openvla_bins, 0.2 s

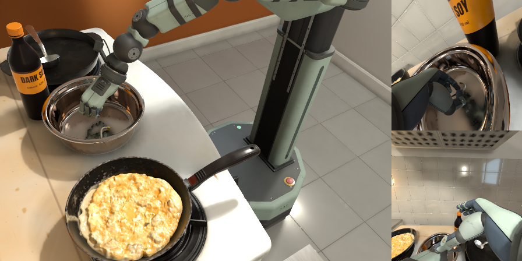R -117 -397 792, -8 98 -16, -92 -14 -36, 81, tips 13 -10 103, 18 89 104, 3 90 105, -11 90 102. L -273 -48 951, -29 57 77, 51 -59 62, 0, tips 15 -31 90, 16 -44 92, 5 -36 57, -8 -34 51. Camera 695, 8 -69 -72

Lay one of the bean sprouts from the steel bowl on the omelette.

128 128 128 128 128 128 255 128 128 128 128 128 128 128 128 128 128 128 128 129 119 118 128 128 128 0 128 128 128 128 128 128 128 128 128 128 127 128
